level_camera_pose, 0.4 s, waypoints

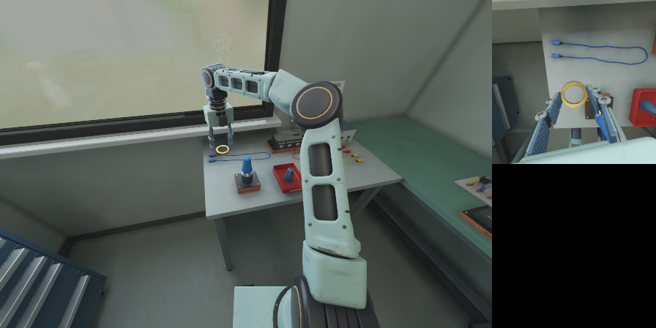R -102 428 569, -1 100 0, 90 1 43, 58. Camera 1438, 0 68 74, 100 0 0
R475607392499600500590501543058

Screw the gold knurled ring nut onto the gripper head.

R486591383499600500592501540048
